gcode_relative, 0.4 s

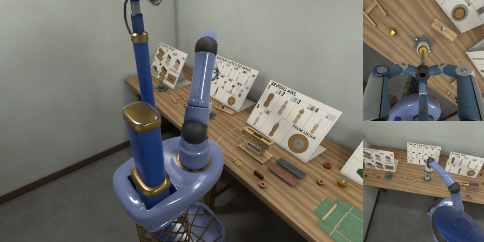R 453 352 1060, 2 2 -100, 21 -98 -2, 24, tips 0 -22 132, 17 9 132, -16 8 132. Base. Camera -375 -538 1659, 45 66 -60, 81 -58 -3

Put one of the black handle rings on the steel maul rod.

G91 G1 X4.7 Y3.7 Z-11.8 A0.0 B0.0 C0.0 S8.9
